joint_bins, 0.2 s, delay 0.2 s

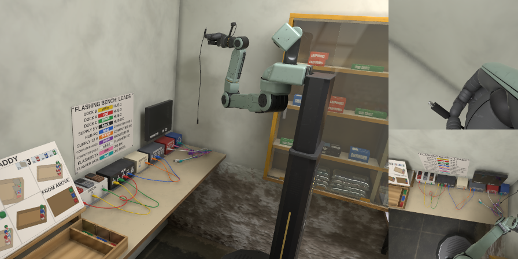R joints 37 72 122 24 -102 96, 625 -234 811, 91 41 1, 41 -91 0, 0, tips 22 46 129, 25 63 131, 8 53 81, -14 50 72. Torso joints 604. Base. Camera -286 1391 817, 47 -83 -31, -85 -51 7

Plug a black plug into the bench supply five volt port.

100 121 143 83 123 117 0 128 129 127 128 127 127 128 128 128 128 129 127 128 128 128 128
